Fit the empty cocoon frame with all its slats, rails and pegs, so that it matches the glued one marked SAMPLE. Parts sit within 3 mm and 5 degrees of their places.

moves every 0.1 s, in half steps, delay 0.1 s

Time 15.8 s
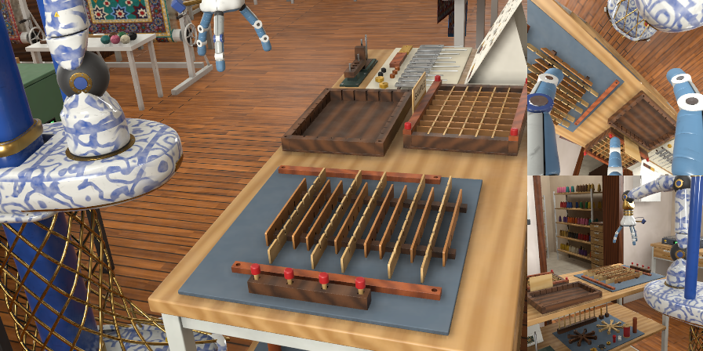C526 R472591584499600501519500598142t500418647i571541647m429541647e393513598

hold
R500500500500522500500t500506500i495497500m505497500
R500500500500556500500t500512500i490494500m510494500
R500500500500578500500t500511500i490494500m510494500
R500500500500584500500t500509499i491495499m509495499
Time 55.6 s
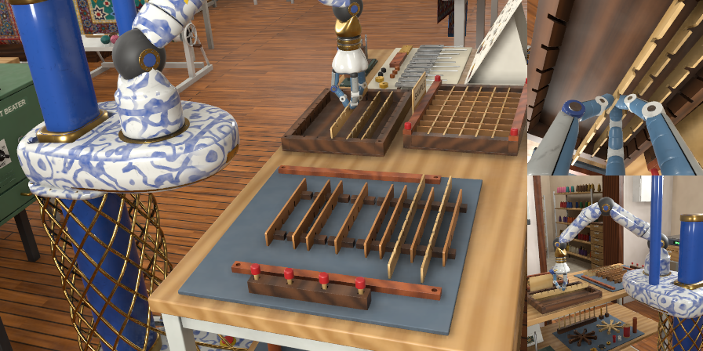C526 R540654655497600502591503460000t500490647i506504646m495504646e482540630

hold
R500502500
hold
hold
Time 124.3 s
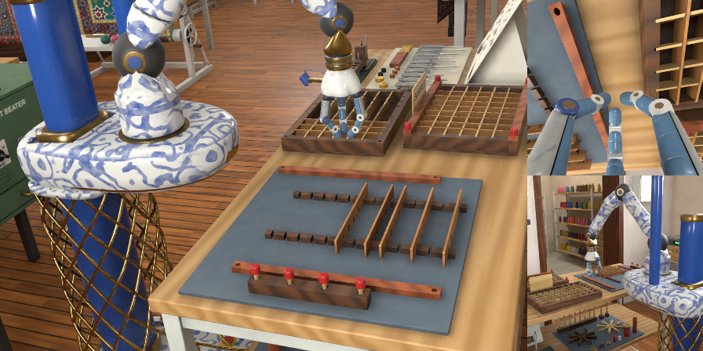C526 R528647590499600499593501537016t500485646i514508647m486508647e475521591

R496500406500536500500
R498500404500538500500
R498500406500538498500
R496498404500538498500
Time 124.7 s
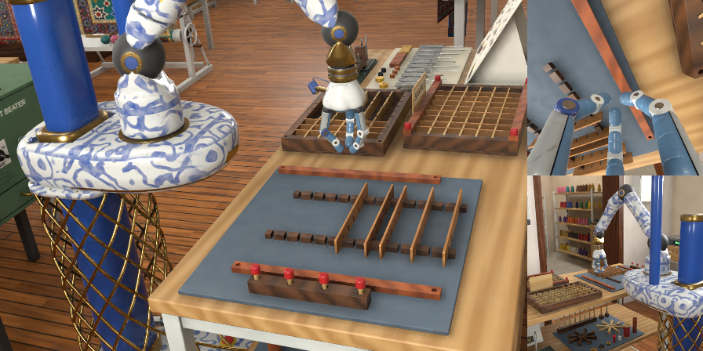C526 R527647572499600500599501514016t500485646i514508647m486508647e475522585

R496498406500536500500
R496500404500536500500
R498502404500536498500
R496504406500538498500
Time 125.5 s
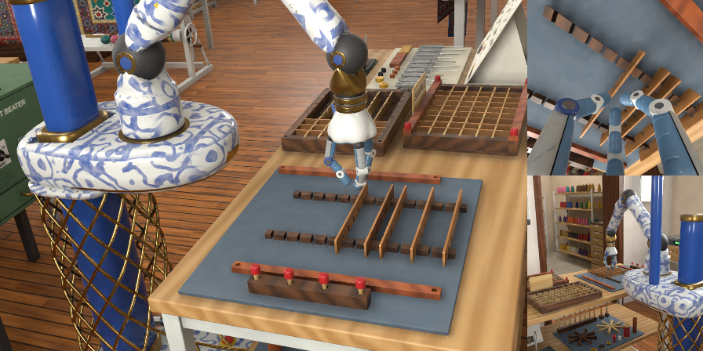C526 R526649536500600500594501465016t500485646i514508647m486508647e478528569

R500524482500508498500
hold
hold
hold
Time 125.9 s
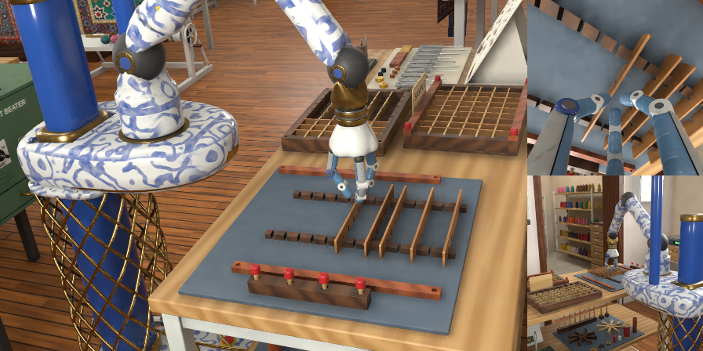C526 R526653532500600501592500460016t500485646i514508647m486508647e480531566

R498514500
R498526500
R498532500
R500528500498500500500
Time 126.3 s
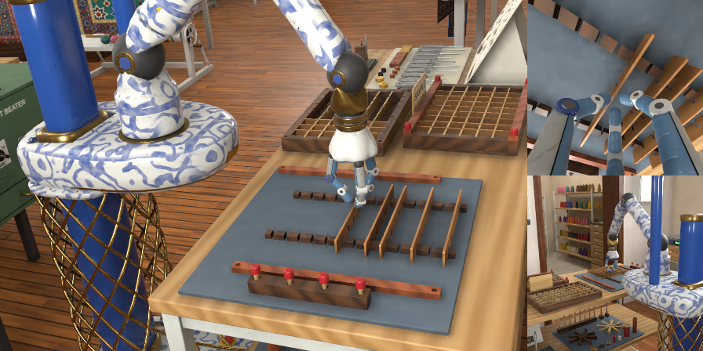C526 R526657532500600500592500460016t500485646i514508647m486508647e481533565

R500516502
R500506502
hold
Rt500502501i497498500m502498500
Rt500504501i495497500m504497500
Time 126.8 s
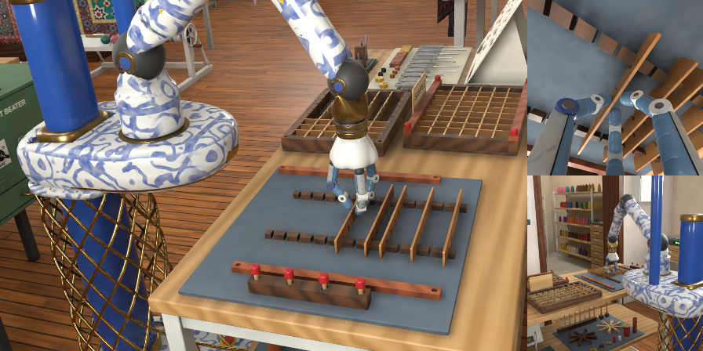C526 R526660533500600500592500460016t500485646i514508647m486508647e482535565

Rt500504500
Rt500506500i495497500m505498500
Rt500501500i495497500m505497500
Ri499499499m505497499
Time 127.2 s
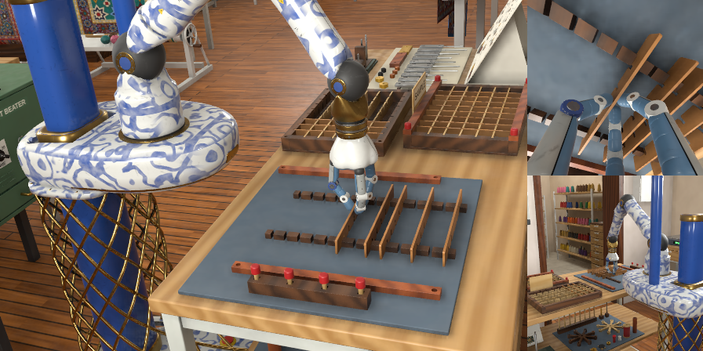C526 R526660533500600500592500460007t500488647i510506647m490506647e482535565

Rt500500499m505496499
Rt500508497i494496497m504497497
Rt500514494i486491492m512493492
Rt500519490i480488486m518489485
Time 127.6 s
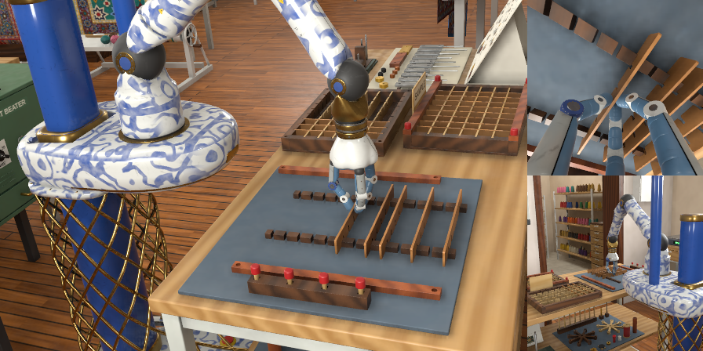C526 R526660533500600500592500460004t500488647i508505647m493505647e482535565

Rt500518490i480487486m519487485
Ri481488486m518488486
hold
hold
R500478498
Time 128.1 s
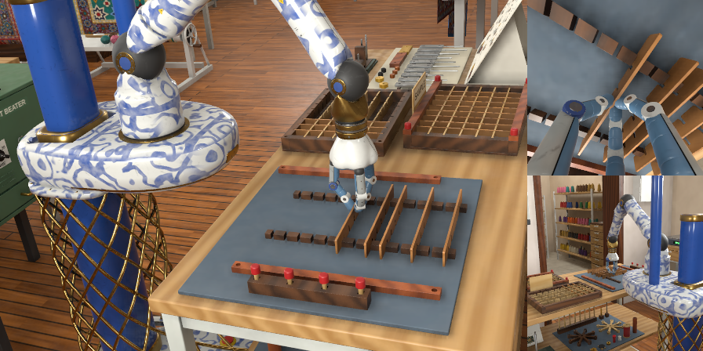C526 R526660533500600500592500460000t500490647i505504646m494504646e482535565

R500454500500498500500
R499434512500496500500e476464526
R500428526500490500500e471458535
R503440556500480500500
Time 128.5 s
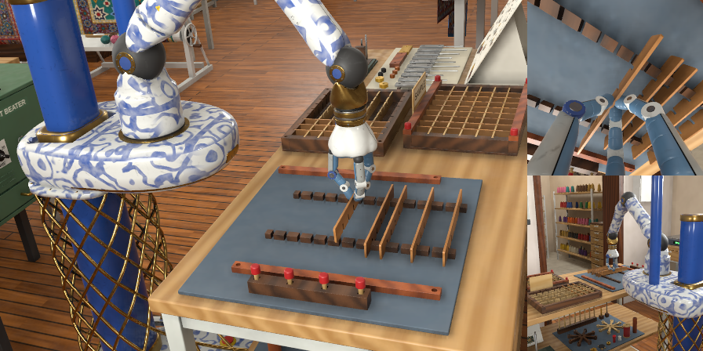C526 R526652533500600500592500461000t500490647i505504646m494504646e479530567

R505462580500470502500
R506480596500464502500
R507492602500462502500
R505498604500462502500
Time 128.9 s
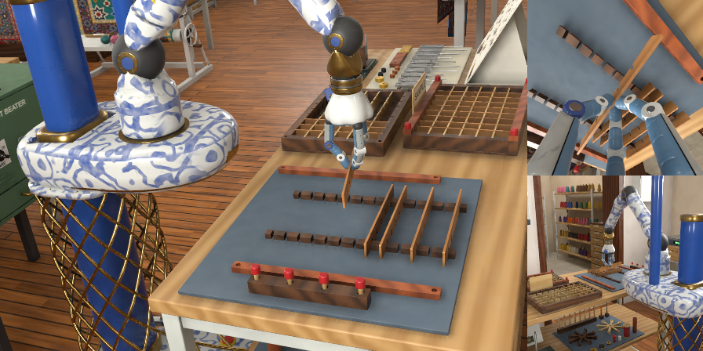C526 R527643548500600499598499480000t500490647i505504646m494504646e474523576

R507500606502462500500
R507500606502462500500
R507498602500462500500
R507500604500462500500
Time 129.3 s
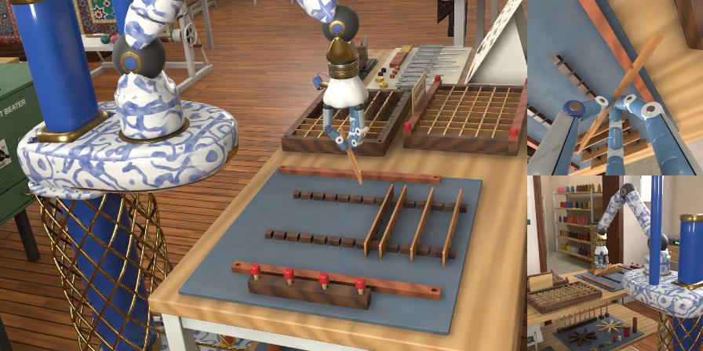C526 R528642570500600500600500508000t500490647i505504646m494504646e473520584

R507500604500462500500
R507500604500462502500
R507498604502462502500
R507500604502462500500
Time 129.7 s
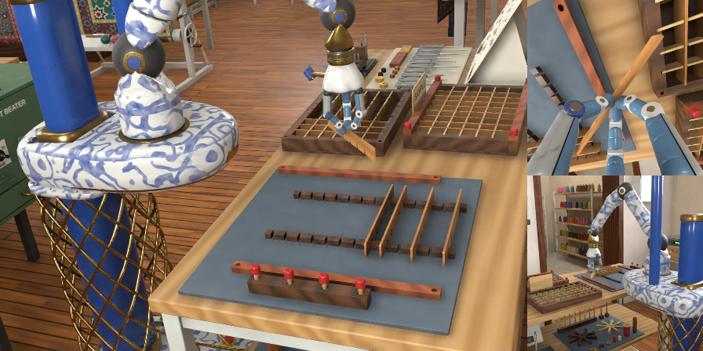C526 R530642592500600499594500535000t500490647i505504646m494504646e473520592

R505500604500462500500
R505500604500460500500
R507498604502462500500
R507498602502462500500
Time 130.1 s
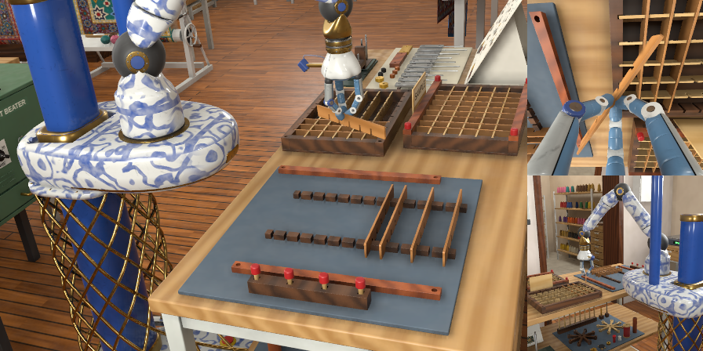C526 R531642617500600499578500563000t500490647i505504646m494504646e475522601

R507500604500462500500
R507502604500462500500
R507506602502462500500
R506512590502466498500
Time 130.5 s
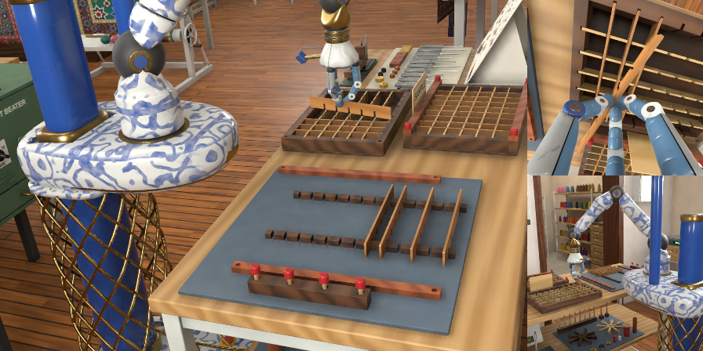C526 R533643639500600500557501582000t500490647i505504646m494504646e479527610

R505520576502472498500
R503532554500480500500
R503538532500488500500
R501528514
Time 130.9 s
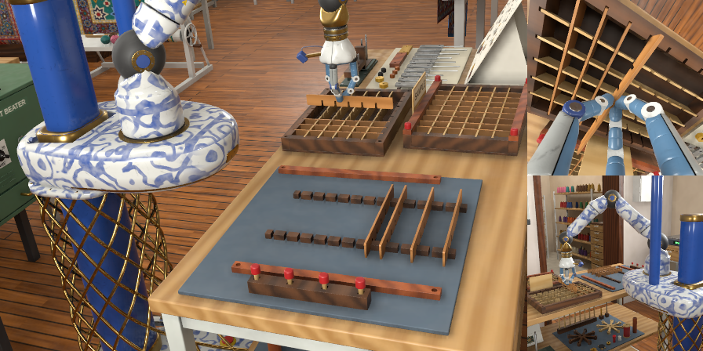C526 R533648653499600500541501591000t500490647i505504646m494504646e483533616

hold
hold
hold
R500500500498498502500
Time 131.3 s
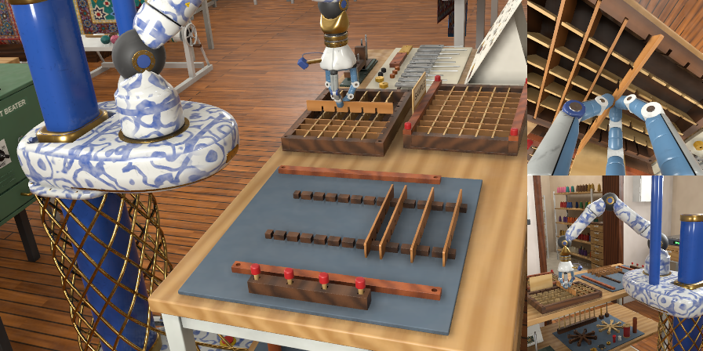C526 R533651654500600500540500592000t500490647i505504646m494504646e484534617

R498500500496498504500
R498502500494498505500
R498502500494498505500
R498504500
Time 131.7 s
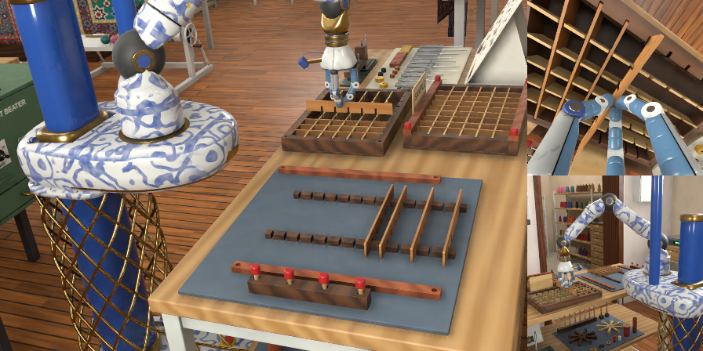C526 R533651654498600498539503592000t500490647i505504646m494504646e484535617

R500506500500500502500
R502504500500500502500
R502502502
R502500504
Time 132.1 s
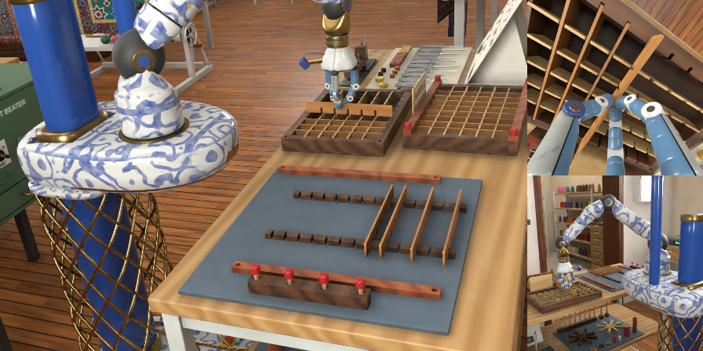C526 R533652654495600496538505592000t500490647i505504646m494504646e485537618

R502500504
R502504502500500496500
R502506500499500494500
R500504498
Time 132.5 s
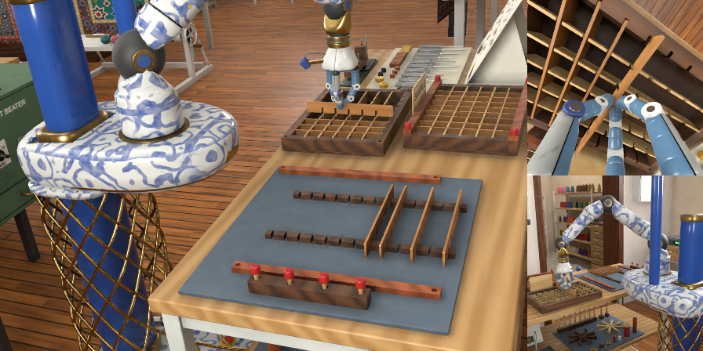C526 R534653654497600496539505592000t500490647i505504646m494504646e485537619

R498502496498500498500
R498502496
R498500496
R498500498
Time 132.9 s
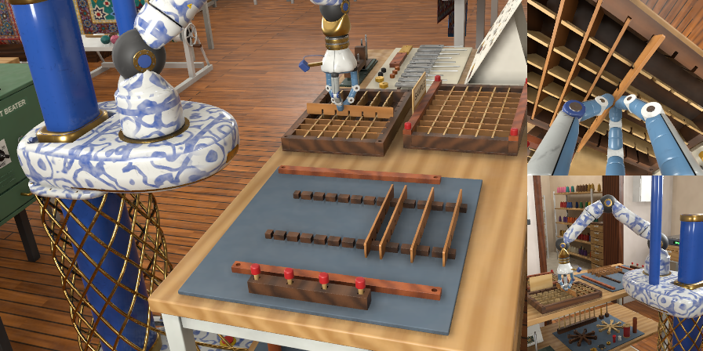C526 R533653654498600495538505592000t500490647i505504646m494504646e485537619

R500500502
R500504502
R500508502
hold
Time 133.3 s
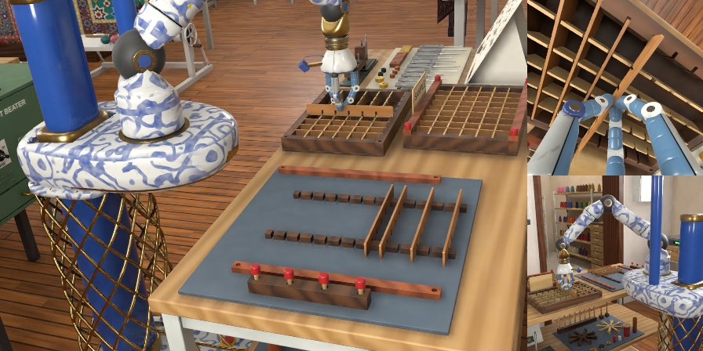C526 R533654654498600495539505592000t500490647i505504646m494504646e485537619

hold
hold
R500508500
R500518500
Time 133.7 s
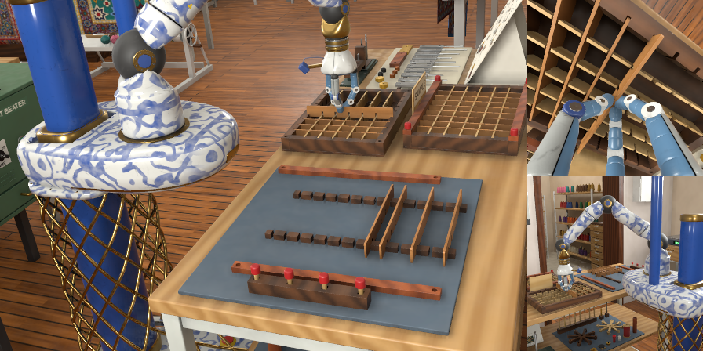C526 R533655654498600495539505592000t500490647i505504646m494504646e486538620

R500522500
R500522500
hold
R500504500
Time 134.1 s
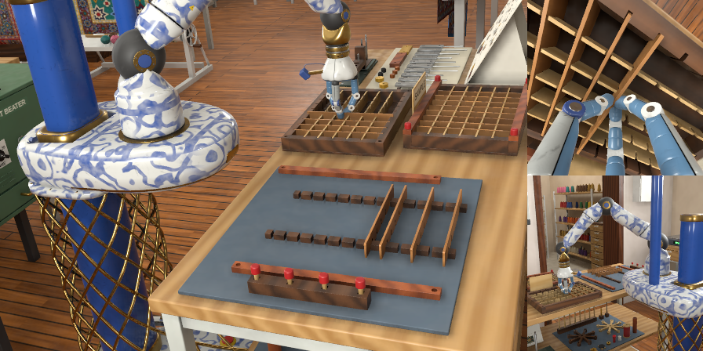C526 R533659654498600495539505592000t500490647i504504646m494504646e487540621

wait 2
Rt500509496i490494494m510494494
R500500502t500501500i499500500m501500500
R500498504t500499500i501500500m499500500
R500498504t500499500i502501500m499501500
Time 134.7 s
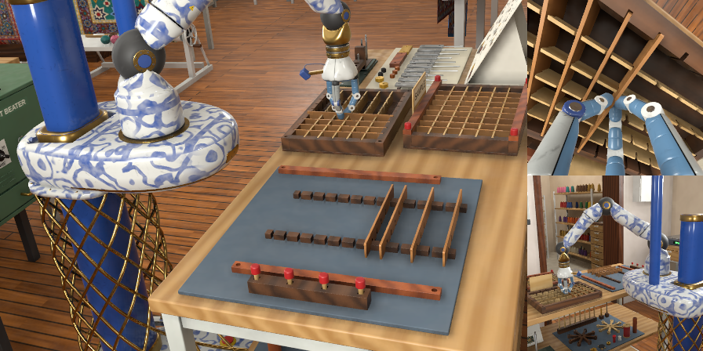C526 R534659654498600495539505592003t500487648i505504646m492505647e487540621

R500496502t500499499m499501499
R500490502t500499499i503502500m499502499
R500482500t500496498i507504500m496503499
R500478498i506503500m495502500
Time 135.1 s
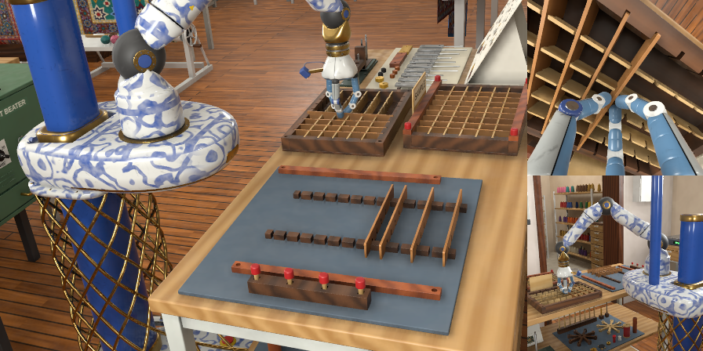C526 R534657655498600495539505592009t500484647i508506646m491506646e486539620

R498484498t500498499i505502501m496502501
Rt500501500
R500500500i502500501
Rm499500500
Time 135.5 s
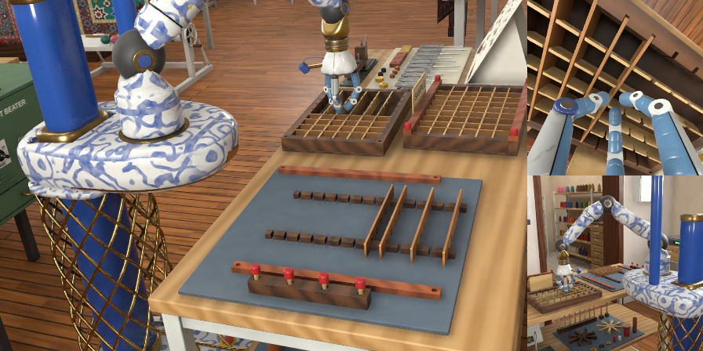C526 R533655655498600495539505592015t500483647i513508646m487508646e485538620

hold
hold
R501478484500506500500
R501458462500514500500
R502458434502522498500
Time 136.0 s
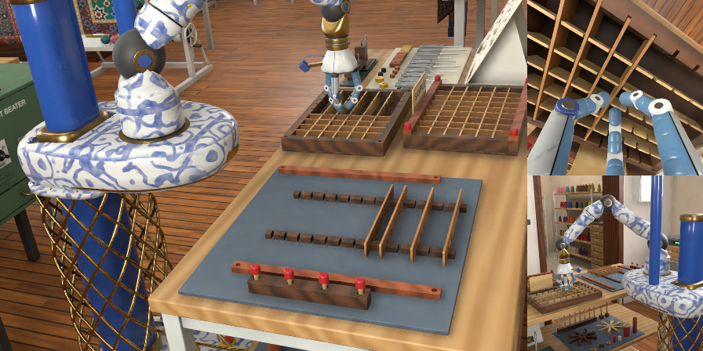C526 R534652652498600495541505591016t500484647i514508647m486508646e485537619

R502474409502530498500e479464462
R503486399500536500500
R503492395500538500500
R505498391500538500500
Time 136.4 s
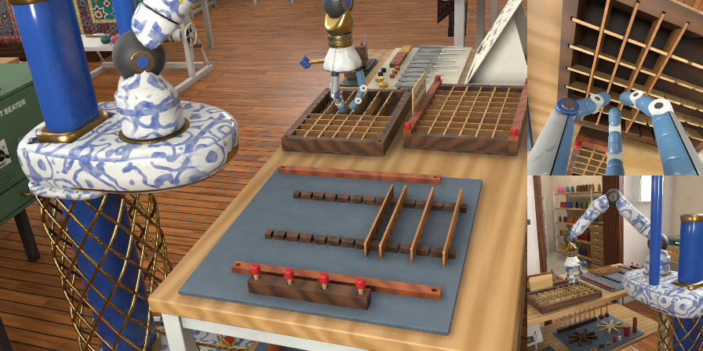C526 R534647634499600496561504579016t500484647i514508647m486508646e481529611

R505500391500538500500
R505500393500538500500
R503500393500538500500
R503500395500538498500
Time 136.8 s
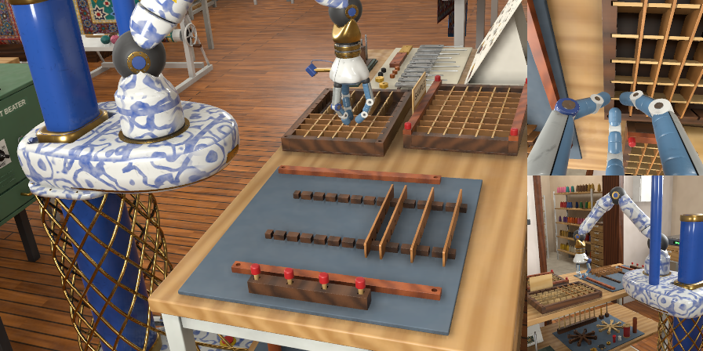C526 R535647609498600497582503557016t500484647i514508647m486508646e479526599

R505500393500538498500
R505500393500538500500
R503500393500538500500
R503498393500538498500
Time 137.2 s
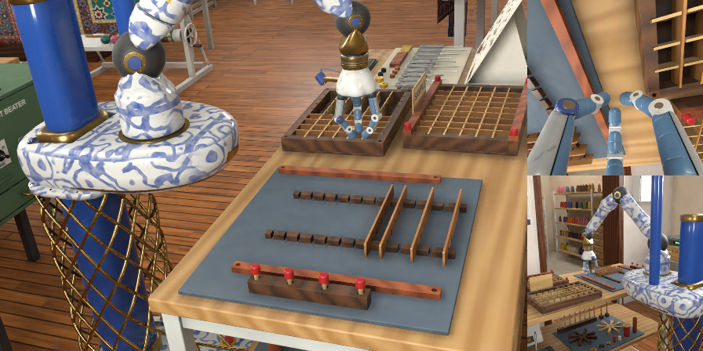C526 R536647589498600498594502535016t500484647i514508647m486508646e479525593

R503498395500536498500
R505500395500536498500
R505500393500538498500
R505498391500538498500
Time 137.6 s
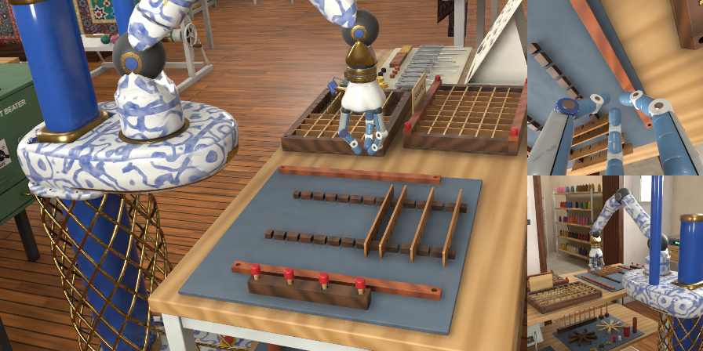C526 R537647564499600499600501505016t500484647i514508647m486508646e480527581

R503500393500538498500
R503502393500538498500
R503504395500538498500
R502508405500534498500
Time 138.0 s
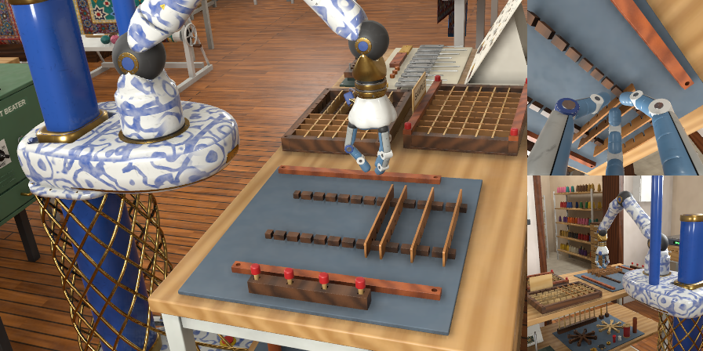C526 R538647541499600500597500477016t500484647i514508647m486508646e482532572

R503514417500530498500
R503524440500520500500
R503532460500514500500
R500524482
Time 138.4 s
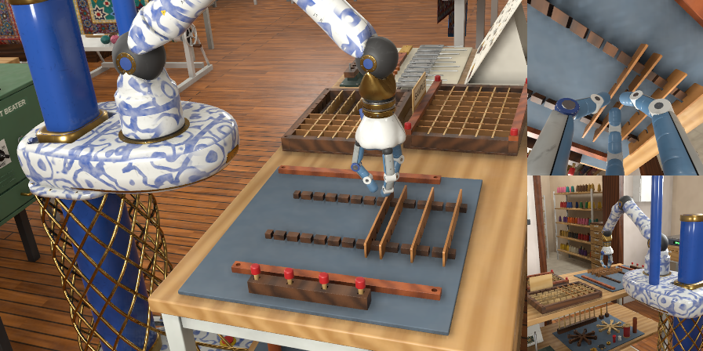C526 R538651529499600500593501462016t500484647i514508647m486508646e484537566

hold
hold
hold
R500514500
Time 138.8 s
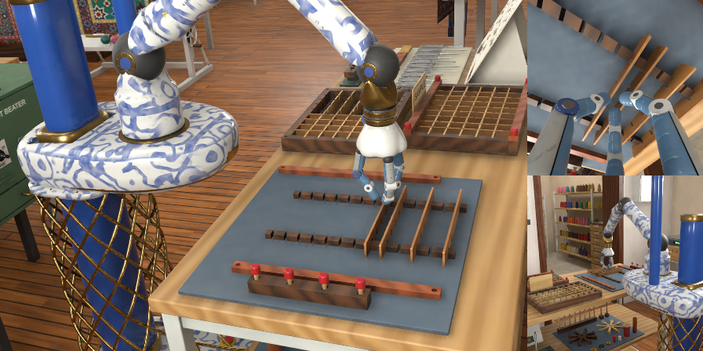C526 R538653527500600500592500461016t500484647i514508647m486508646e486539564

R500528500500500498500
R500534500
R500530500
R500518500
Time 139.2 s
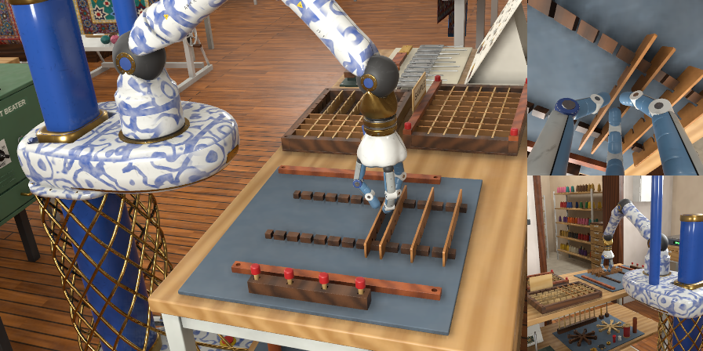C526 R538659527500600500592500461016t500484647i514508647m486508646e487541563

hold
hold
Rt500503500i497499500m502499500
Rt500505500i495497500m504498500
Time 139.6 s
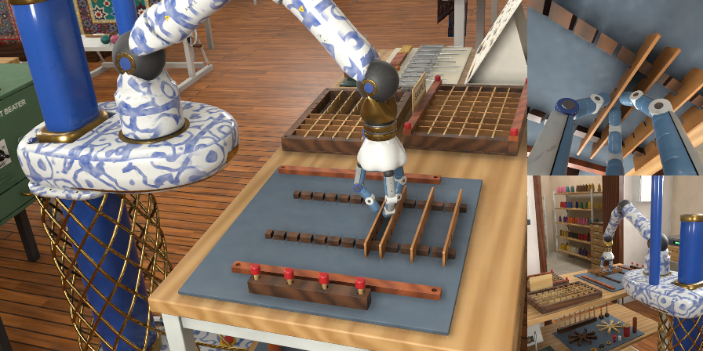C526 R538660527501600500592499461016t500484647i514508647m486508646e488543563

Rt500505500
Rt500505500i495497500m504498500
Rt500500499m504498500
Rt500499499i500499499m504497500
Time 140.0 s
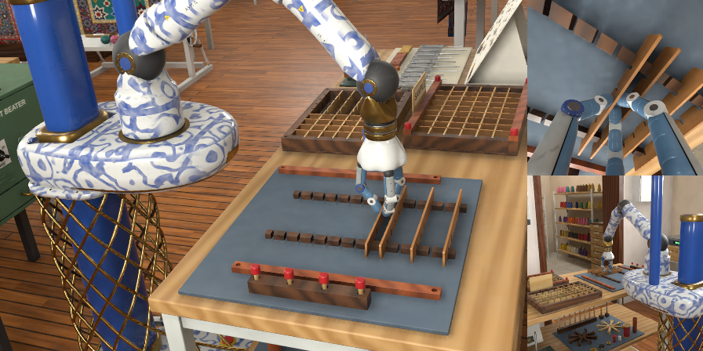C526 R538660527501600500592499461007t500488647i509506647m490506647e488543563

Rm505497500
Rm505497500
Rt500506497i492495496m507496495
Rt500512494i484491491m513492490
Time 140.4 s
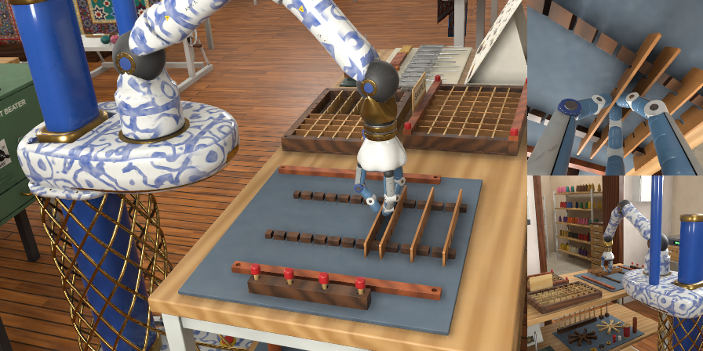C526 R538660527501600500592499461005t500486647i509505646m494504648e488543563

Rt500517491i479488486m518489485
hold
Rt500515492
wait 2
R500478500
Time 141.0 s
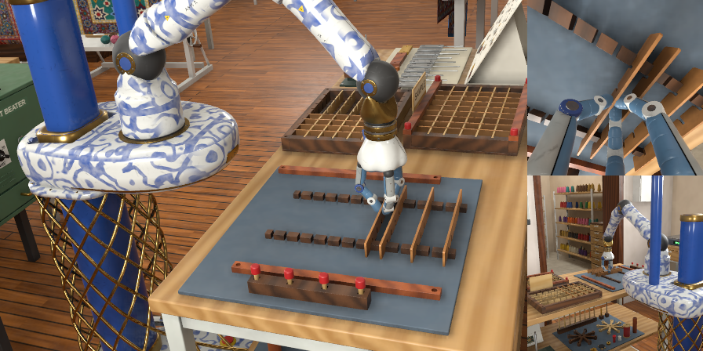C526 R538660527501600500592499461000t500489646i506503645m495503646e488543563

R500452502
R499432512500496500500
R498426528500490500500
R499440558500480502500
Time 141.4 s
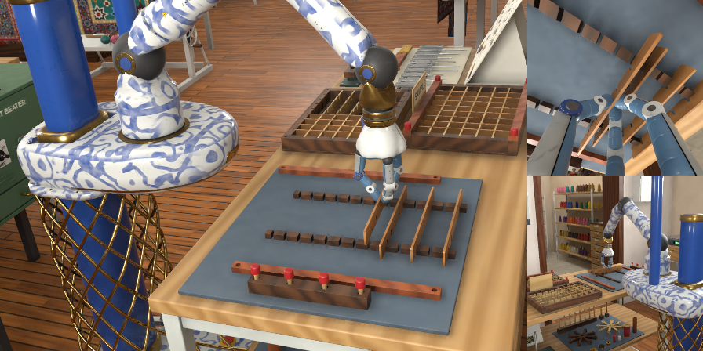C526 R538652528501600500592499461000t500489646i506503645m495503646e485538565

R498462589500472502500
R499482606500466502500
R500492614500462500500
R500498616500460500500
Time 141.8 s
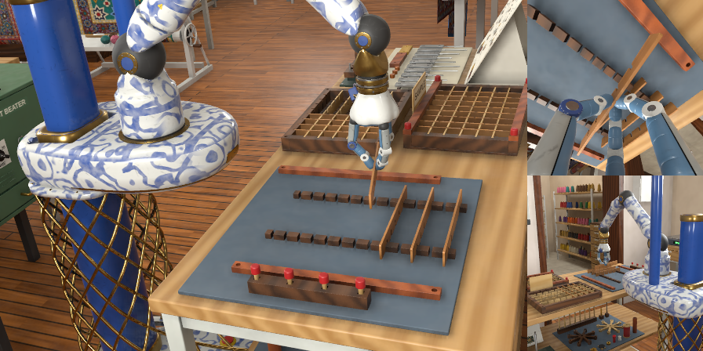C526 R538643548501600500599499483000t500489646i506503645m495503646e479527576

R498498615500462502500
R498500617500462502500
R500500616502462500500
R498500615502462500500
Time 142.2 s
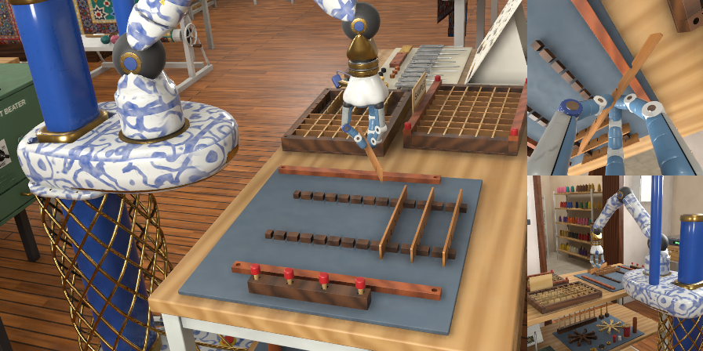C526 R538642569501600499600499508000t500489646i506503645m495503646e478525583

R498498615500462502500
R500500616500460502500
R500500616500460500500e502500548
R498500617502462500500e502502550
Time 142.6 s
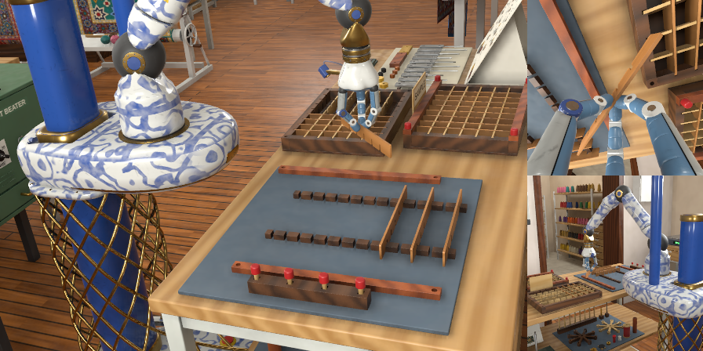C526 R538642593500600500594500535000t500489646i506503645m495503646e477523592

R498498617502462500500e504506546
R500500614500462500500e506510542
R500500614500462500500
R498500617500462500500
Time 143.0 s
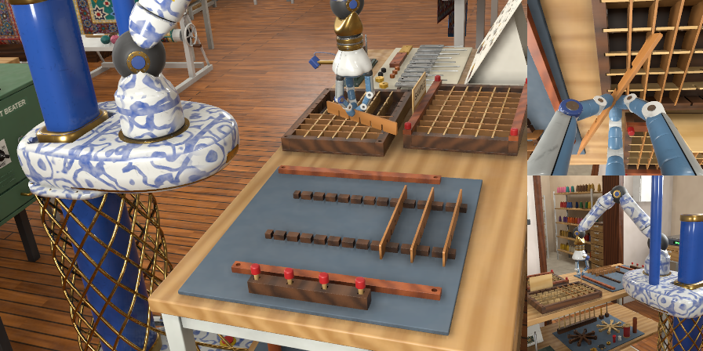C526 R538642618500600500580500560000t500489646i506503645m495503646e478525602

R498498617502462500500
R498500617502462500500
R500504612500462500500
R501514602500466498500
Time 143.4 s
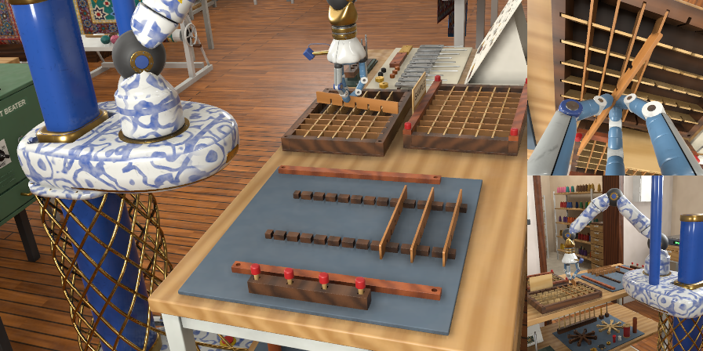C526 R537643645500600500557500582000t500489646i506503645m495503646e481531614

R499522586502472498500
R499532558502480500500
R499538534502488500500
R499528514
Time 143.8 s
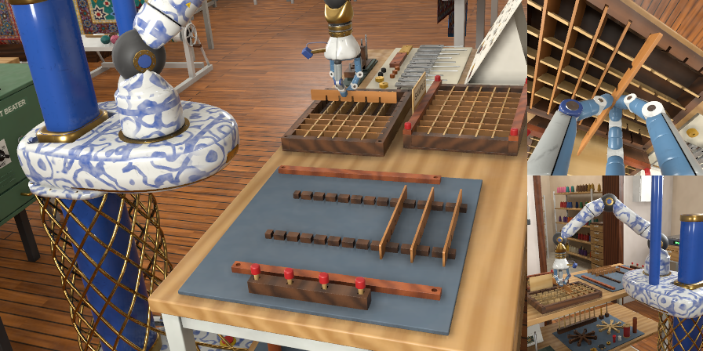C526 R537648661500600500541500591000t500489646i506503645m495503646e485538621

R500510504
hold
hold
R498502498498500502500
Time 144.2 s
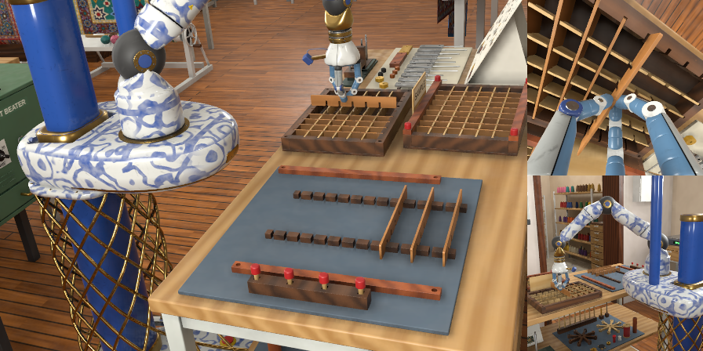C526 R537651662500600501540499591000t500489646i506503645m495503646e485538621

R496504498498498504500
R498508500498498504500
R500508500
R500504502500500502500
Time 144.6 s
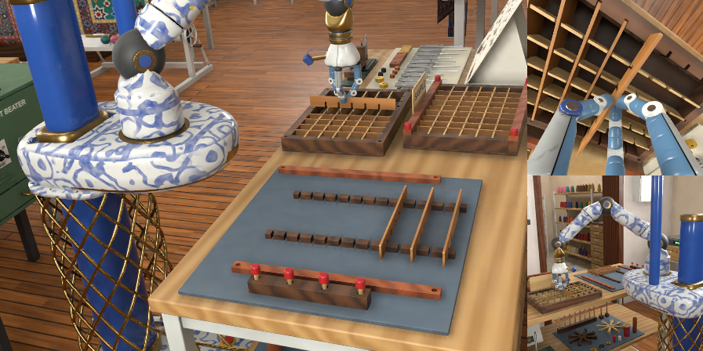C526 R537652662498600500540501592000t500489646i506503645m495503646e486540621

R500502502
R502500504
R502500504
R502502502498500496500
